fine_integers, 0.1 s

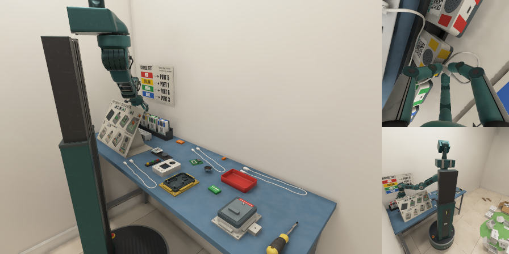R 236 602 982, 50 36 -79, 72 32 61, 13, tips 0 -15 151, 13 7 153, -12 7 152. Base. Camera 93 -1020 1404, 28 90 -33, 95 -30 0
23559,60227,98168,14489,23408,8739,1259,0,-1513,15102,1256,725,15274,-1225,707,15244,0,0,0

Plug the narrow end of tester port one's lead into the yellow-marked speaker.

23726,60400,98355,14418,23307,8708,55,0,-1603,15100,781,397,15078,-795,490,15014,-2,0,2
